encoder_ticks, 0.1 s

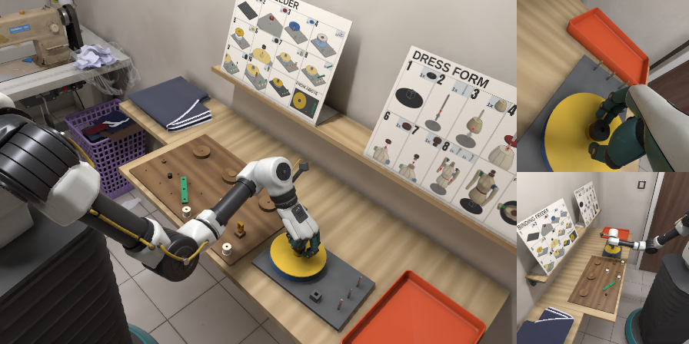R joints 20 23 79 -16 -103 90, 430 -499 75, 0 0 -100, -21 -98 0, 36, tips 14 21 124, 24 72 125, 6 71 125, -10 42 57, -22 41 52. Torso joints 435. Base. Camera -245 -697 919, 67 34 -66, 51 -86 8
2281,2305,2941,1863,881,3074,36,14,21,124,24,72,125,6,71,125,-10,42,57,-22,41,52,435,0,0,2048

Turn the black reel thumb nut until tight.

2154,2376,3093,1975,1032,2848,42,15,18,124,24,75,125,7,75,125,-10,40,63,-21,39,57,435,0,0,2048
